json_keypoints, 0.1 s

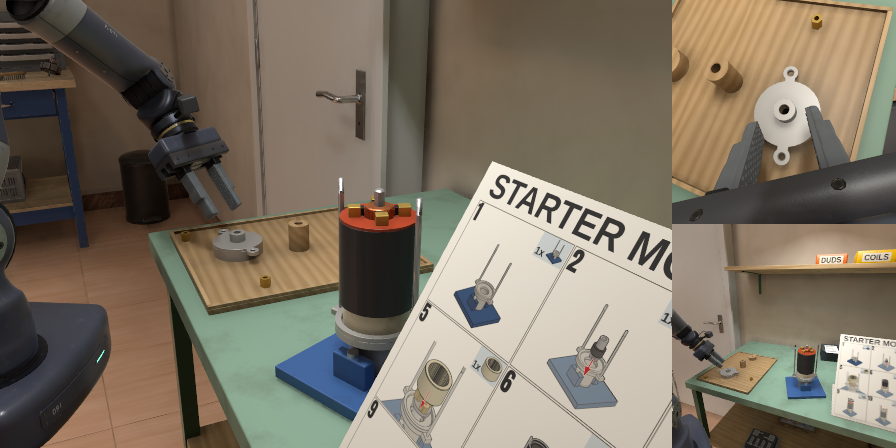R 320 250 79, 56 -32 -77, -50 -86 0, 40. Camera 577 -656 394, -9 93 -35, 100 9 -1
{"arm": {"points": [252.8, 288.5, 170.8, 334.7, 275.7, 79.0, 304.4, 223.8, 78.9]}}

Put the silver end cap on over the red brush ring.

{"arm": {"points": [256.3, 286.9, 166.0, 338.2, 274.2, 74.2, 307.8, 222.3, 73.9]}}
